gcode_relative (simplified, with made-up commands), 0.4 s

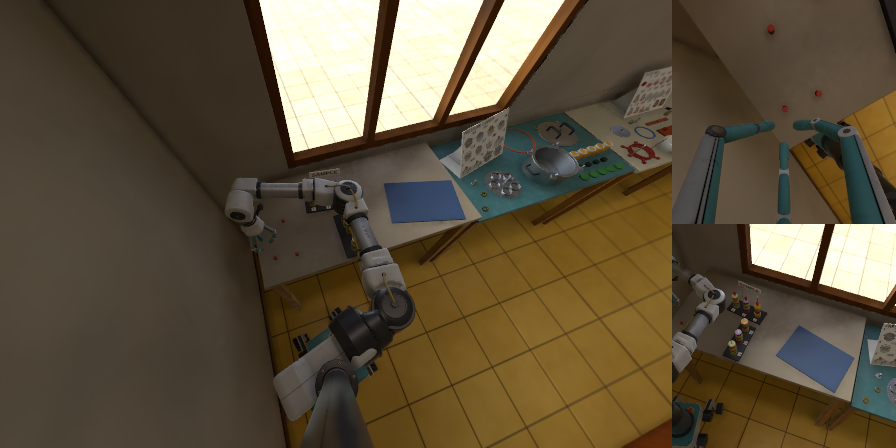R 538 0 194, 0 0 -100, -98 -22 0, 33, tips 0 -23 200, 19 11 200, -20 12 200. Base. Camera 36 -42 1094, 40 -26 -88, -55 -83 0

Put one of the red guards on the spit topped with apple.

G91 G1 X-1.0 Y-2.6 Z-80.6 A0.0 B0.0 C0.0 S33.3
M100 (base) 0.0 -0.3 0.0
